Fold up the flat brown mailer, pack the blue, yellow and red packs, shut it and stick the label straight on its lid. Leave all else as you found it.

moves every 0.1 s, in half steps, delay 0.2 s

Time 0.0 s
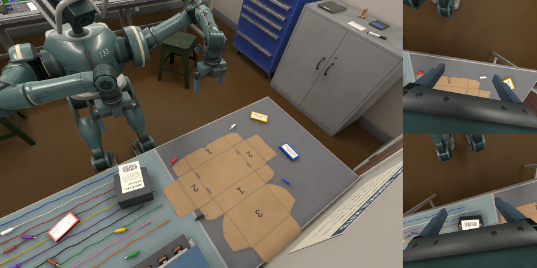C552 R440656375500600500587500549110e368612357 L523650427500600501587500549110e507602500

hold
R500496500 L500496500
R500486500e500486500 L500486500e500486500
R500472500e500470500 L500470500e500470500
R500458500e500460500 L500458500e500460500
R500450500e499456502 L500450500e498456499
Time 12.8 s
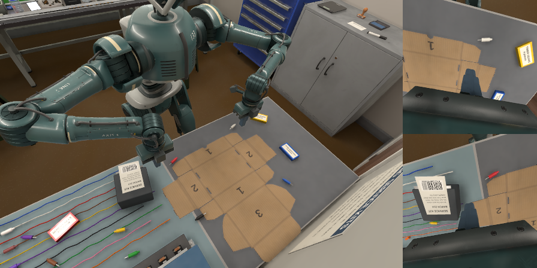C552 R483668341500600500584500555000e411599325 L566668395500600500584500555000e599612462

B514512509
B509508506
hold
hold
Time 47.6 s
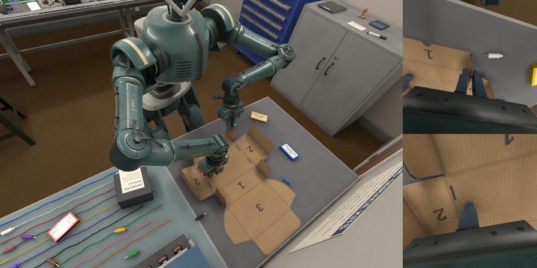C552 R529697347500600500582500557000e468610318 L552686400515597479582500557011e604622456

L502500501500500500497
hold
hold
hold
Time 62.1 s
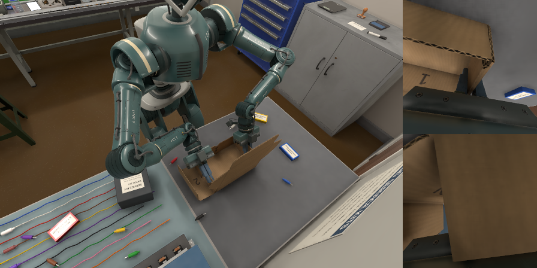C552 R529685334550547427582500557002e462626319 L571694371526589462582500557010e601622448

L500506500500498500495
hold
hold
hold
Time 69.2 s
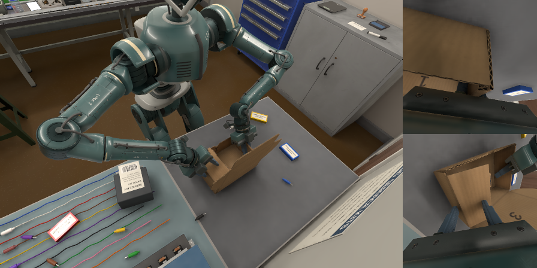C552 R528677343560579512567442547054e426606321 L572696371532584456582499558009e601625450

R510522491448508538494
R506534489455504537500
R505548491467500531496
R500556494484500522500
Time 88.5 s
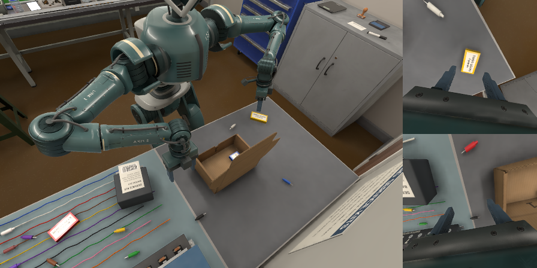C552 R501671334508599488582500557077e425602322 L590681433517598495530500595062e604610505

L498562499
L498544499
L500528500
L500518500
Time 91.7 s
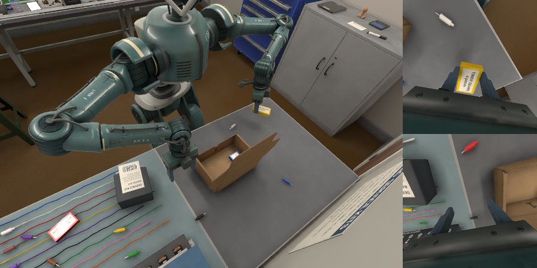C552 R501671334508599488583500557077e425602322 L582674422516599494538499592046e608609488

L430502402500522500500e490502366
L428502401499522502500e480500375
L428502401497522501500
L430500402498524499500
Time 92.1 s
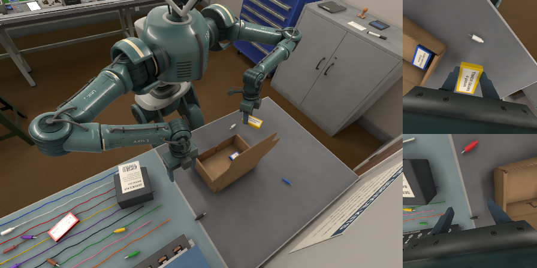C552 R501671334508599488583500557077e425602322 L567674401515599492553499585046e606609458

L430500402500524500500
L430500402500522500500
L430500402497522501500e438504409
L430500402497524501500e431502415
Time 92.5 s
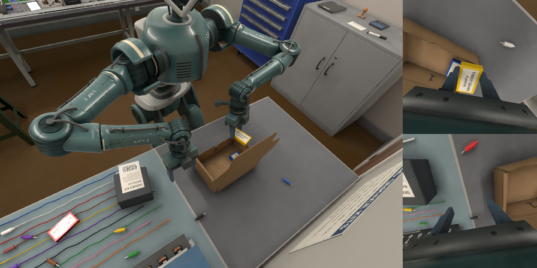C552 R501671334508599488582500557077e425602322 L551674380513599490567499575046e595611435

L433502405500524500500e427504422
L444502422500518500500e437504440
L459500442497512501500e451504459
L479498465497508501500e473502480
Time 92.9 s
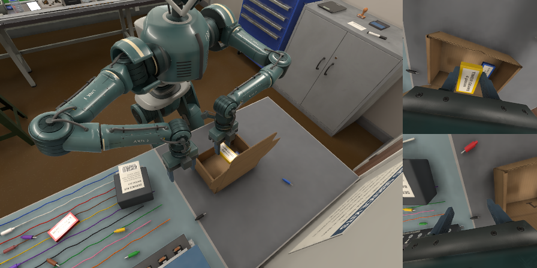C552 R501671334508599488583500556077e425602322 L536675359511599488578499562046e580612418

L491500484e488502491
L498502495498502499500e495502496
Le500500500
L500500500
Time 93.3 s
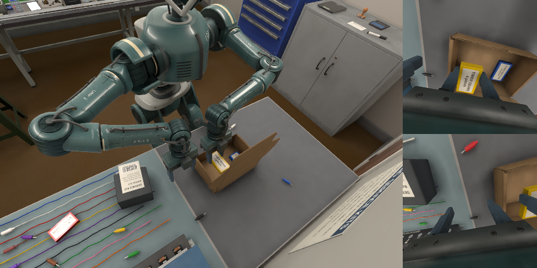C552 R501671334508599488582500557077e425602322 L531675353510599487581500559046e576612415

hold
hold
hold
L505530491
L508560484
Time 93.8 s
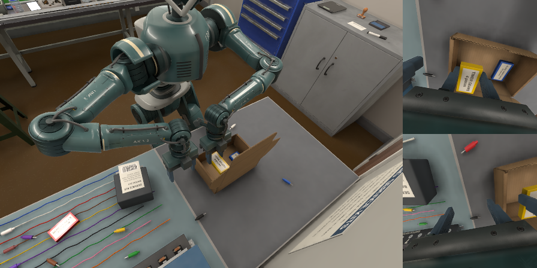C552 R501671334508599488583500557077e425602322 L531675353510598486581500558046e576612415

L507574486
L505572491
L503560497
L501544498e491518497
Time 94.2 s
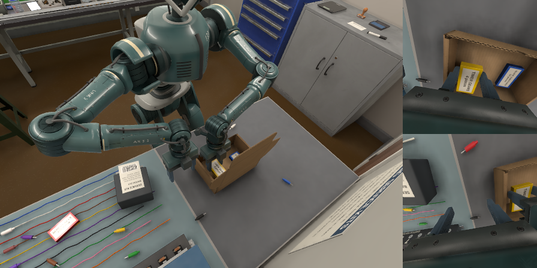C552 R501671334508599488582500557077e425602322 L532687350510599486581499558046e574618415

L499528497
L500516500500500500508
L500508500
L500504500
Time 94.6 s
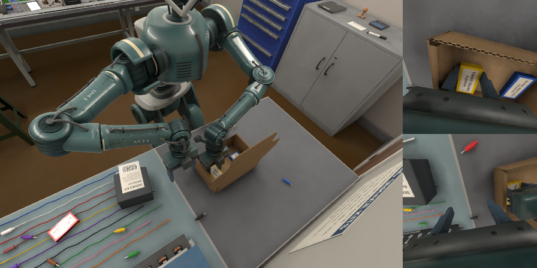C552 R501671334508599488582500557077e425602322 L532696350510598486581500558049e572623414

hold
hold
hold
R448500479500520500484 L506448507
R396502458498540499500 L512400513
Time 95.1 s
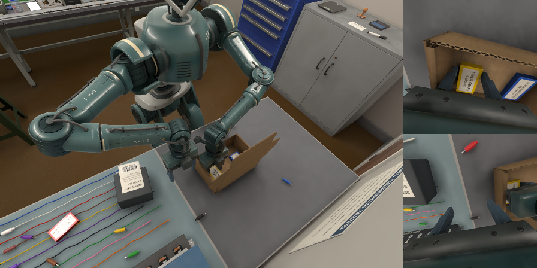C552 R501671334508599488582500557077e425602322 L532697350510598486581500558054e572624414

R373502451498548499500 L514386526e539434516
R375502452497548501500 L522402540
R378502451497550501500 L553438558502500501500
R378502451499550502500 L581474570
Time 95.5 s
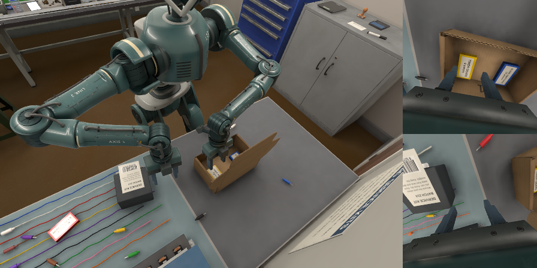C552 R479672326505599486595500531061e399611339 L535678354510598486581500558054e580612418

R376502450499550502500e438530594 L593496577
R376502450497548501500e452530589 L596502576504500501500
R376502450497548501500e463520578 L596504576
R378502451497548501500e475514563 L596504576
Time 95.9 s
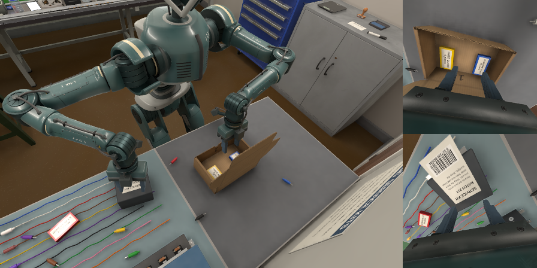C552 R453672315499599485600500494061e385617360 L552672369510599486581500558054e596609436

R377502452497550501500e484514549 L596502576502498501500
R381500452497548501500e489510536 L593502573504498501500
R401502461499538502500e495506519 L574502559
R429500472499528502500 L555502542
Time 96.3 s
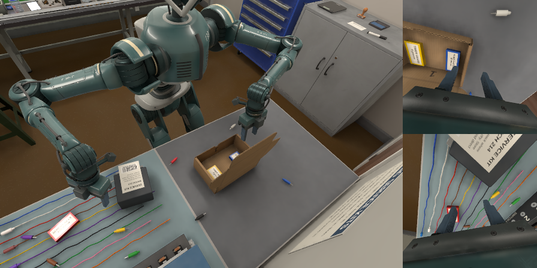C552 R426673305494599485591500459061e381620372 L573672385509599488581500559054e606609459

R458500480497516501500 L533502525
R481500489497508501500 L517500513
R493500495 L505500504
hold
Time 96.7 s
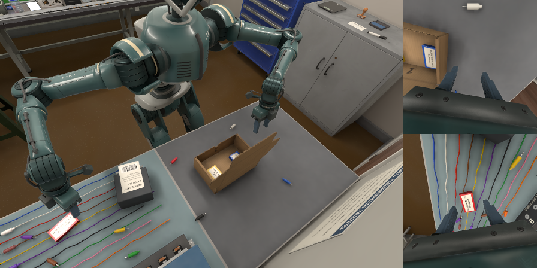C552 R412673300491599486582499443061e380620373 L583673393508599489581500559054e608609468

hold
hold
R489532496500502500500
R477564492
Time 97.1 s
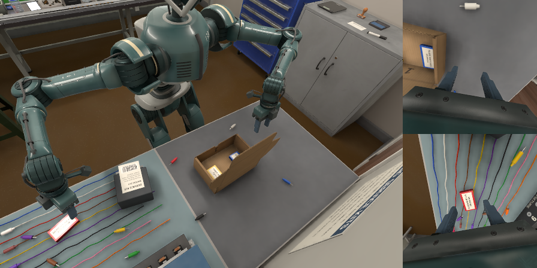C552 R412673300490598486582500443061e380620373 L584673393509599489581499559054e608609468

R477578494e503512499
R484574496e504512495
R492562497e505510493
R498546499e505510493
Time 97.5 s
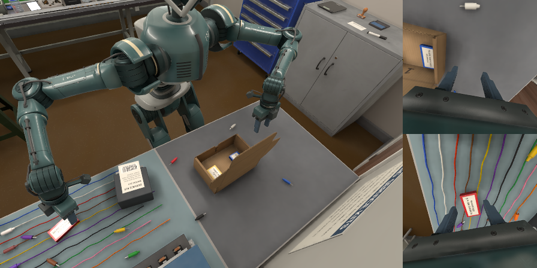C552 R408688298490599486581500442061e381622373 L584673393509599489581499559054e608609468

R500530500
R500518500
hold
R500502500
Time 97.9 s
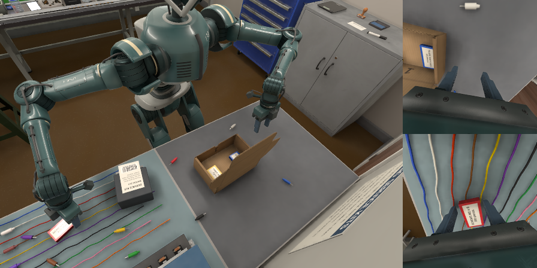C552 R407696298490599486581500442061e381623372 L584673393509599489581499559054e608609468

R500500500500500500497
hold
R500500500500500500497
hold
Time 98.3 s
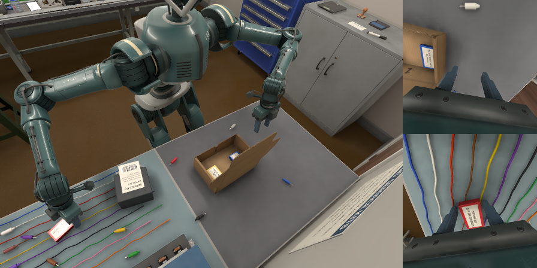C552 R407696298490599486581500442058e381623372 L584673393509599489581499559054e608609468

R500500500500500500497
hold
R500500500500500500497
hold
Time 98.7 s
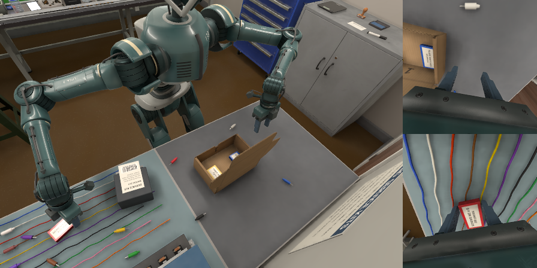C552 R407696298490599486581499442052e381623372 L584673393509599489581499559054e608609468

R500500500500500500497
hold
hold
hold
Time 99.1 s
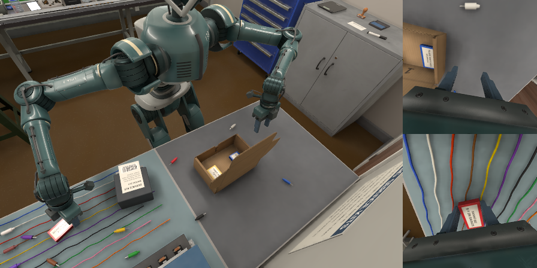C552 R408696298490599486581499442047e381623372 L584673393509599489581499559054e608609468

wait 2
R500480500
R502456501
R509420503e494488511
R521396508500496500500e495486509
R554408522500486500500e497488501
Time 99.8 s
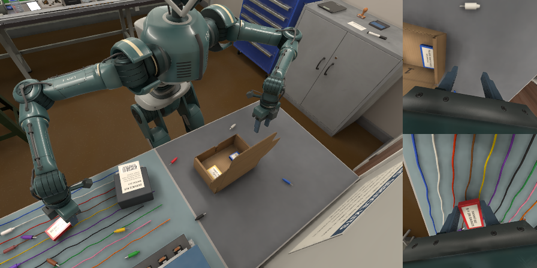C552 R408686299491599486581499442047e381622373 L584673393509599489581499559054e608609468

R589438537502476501500e502494490
R611470547502472501500e506496477
R620490551500470500500e511494466
R621500553500468500500e515492454
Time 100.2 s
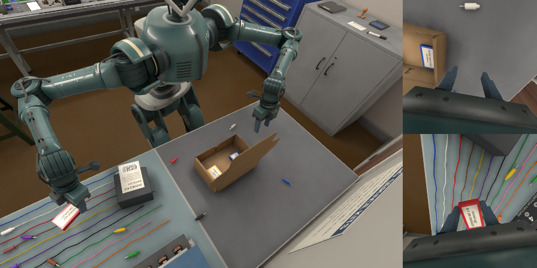C552 R425672305492598484589500455047e381620371 L584673393509599489581499559054e608609468

R622500551500468500500e523486438
R622500551501470498500e537482422
R622498551503470499500e548478409
R621498553503468499500
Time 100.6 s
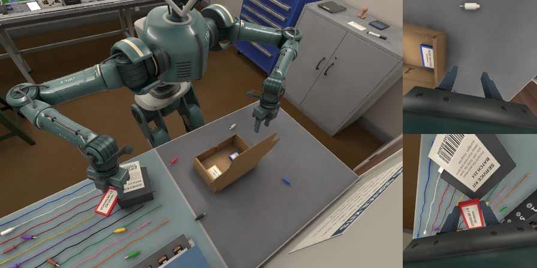C552 R448671315495598483597500474047e384618363 L584673393509599489581499559054e608609468

R622498551501468498500
R624500552501468498500
R623500554501468498500
R623500554501470498500
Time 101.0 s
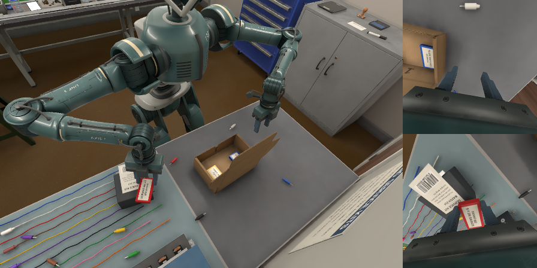C552 R477671327500598483600500500047e403609336 L584673393509599489581499559054e608609468

R621498553501470498500e650454429
R620498557501468498500
R618500561501468498500
R613504569501468498500
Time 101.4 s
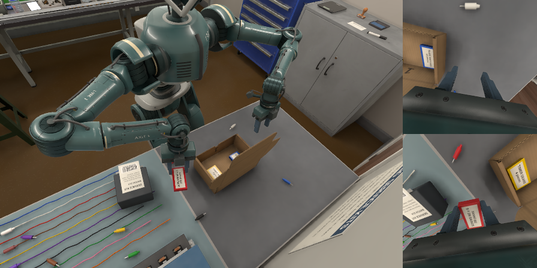C552 R503671339504598483597500524047e434600319 L584673393509599489581499559054e608609468

R608506576501468498500e649488500
R604508583500470500500e648492514
R599508583501470498500e635500526
R579506570501476498500e601502527
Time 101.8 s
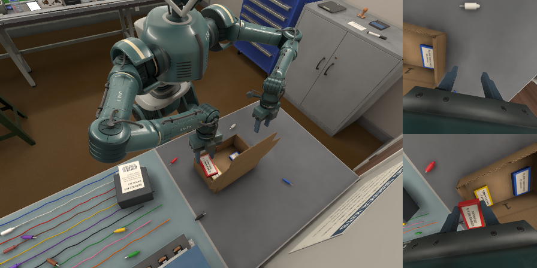C552 R527672355507598484589501545047e467597318 L584673393509599489581499559054e608609468

R557504549501482498500
R535502528501488498500
R519502513
R507500505
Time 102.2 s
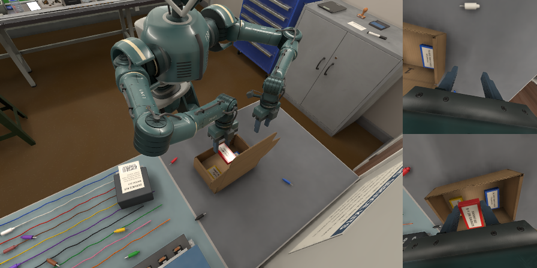C552 R540673367510598486582500558047e484598323 L584673393509599489581499559054e608609468

hold
hold
R501530503
R502562505500498500500
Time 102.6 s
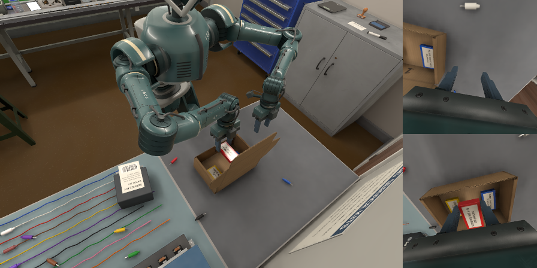C552 R541673367510598486581500558047e485598323 L584673393509599489581499559054e608609468

R502576505
R500572504e517538506
R499558502
R500542500
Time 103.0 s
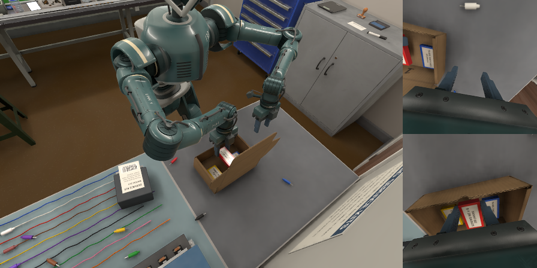C552 R541688368510599486581500559047e488607324 L584673393509599489581499559054e608609468

R500528500
R499518502500500500508
R500508500
hold
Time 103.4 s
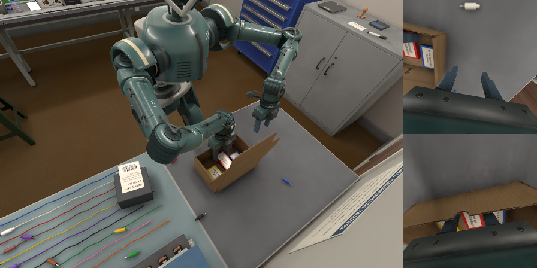C552 R541695368510598486581500559049e489611325 L584673393509599489581499559054e608609468

hold
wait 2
R500448500 L508492490499520502500
R499396497e482436491 L514486480499542502500
R490380488500492500500e464424487 L517482476499548502500
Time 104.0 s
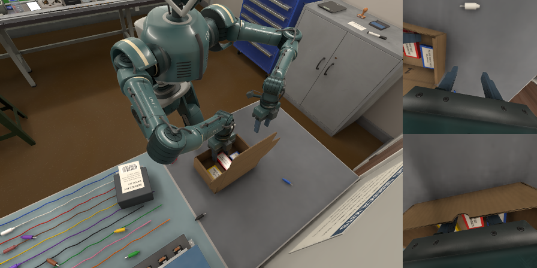C552 R541694368510599486581500559055e489609325 L584673393508599489582500557054e608609468

R475394476500478500500e439436480 L515484476500548500500
R451424454502462501500e400456470 L515484476500548500500
R432452436502448501479 L515484478499548502480
R424468429502442501500 L516484478499548502500
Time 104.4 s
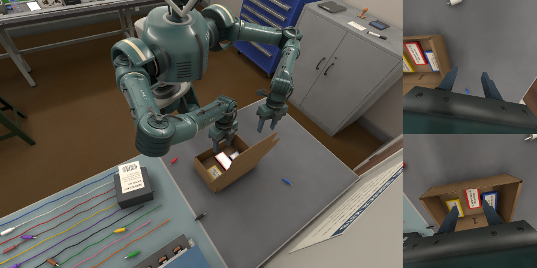C552 R539672366512598487576499565055e481597322 L587670389503599487596501529054e608608467

R424472429502440501500 L516484478497548501500
R424474429501440503500 L516484478498548499500
R424474427501440503500 L515484478500550500500
R431476428502440501500 L516484478499550502500
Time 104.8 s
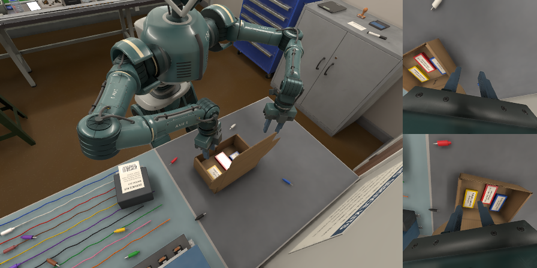C552 R521663350517599495539498592034e443596318 L591666383496599486599502489034e608607464

R443478428502440501500 L516484478499548502500
R469484429502438501500 L516484480500548500500
R497488427502438501500e495496502 L516484480500548500500e493486474
R528494425500440500500e536484488 L518484479497548501500e491488473
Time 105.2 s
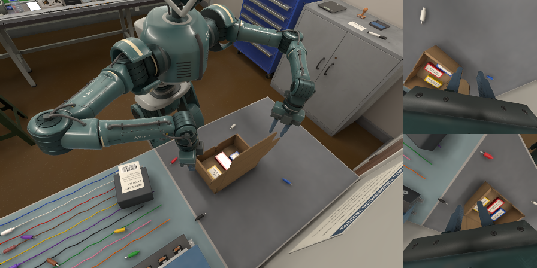C552 R507657334517598504495497600034e423601323 L594662378490599488589503454034e606607459

R550498427500442500500 L516484478497546501500e491492471
R552500440500452500500 L513488483499538502500
R539500457500464500500 L510490489500528500500
R524500475500478500500 L505494493500518500500
